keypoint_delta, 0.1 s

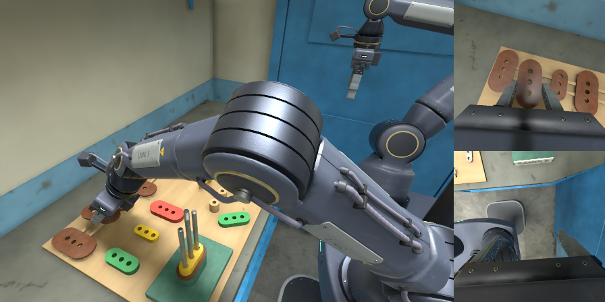R 394 246 723, 0 100 0, 42 0 91, 110. L -291 457 403, -57 81 15, 26 0 97, 49. Base. Camera 534, 1 56 83, 100 -2 0

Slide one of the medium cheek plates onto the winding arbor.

R500500500500500500500500500 L526468502483499469508499483 B500500500
